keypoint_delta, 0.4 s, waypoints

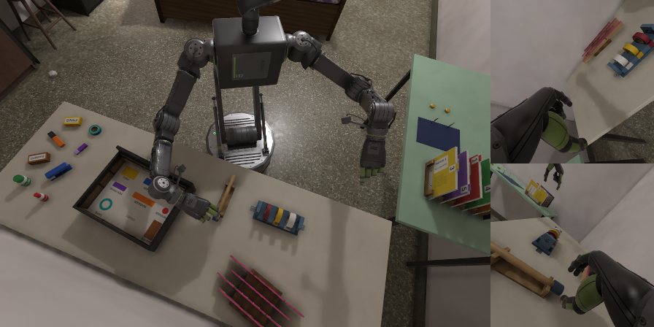R -87 942 215, 38 90 -19, 85 -42 -32, 48, tips 15 15 124, 24 78 125, 6 78 125, -10 40 66, -21 39 60. L 477 790 337, 25 93 -25, 35 16 92, 49, tips 15 -4 125, 15 -90 125, 6 -44 75, -10 -41 66, -22 -39 59. Base. Camera 1024, 5 91 42, 100 -5 0

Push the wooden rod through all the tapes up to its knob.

R511529496503498499495502503t500500500i500500500m500500500r500500500l501500500 L499501499501500505498499496t500500500i500500500m500501501r500500500l500500500 B500500500
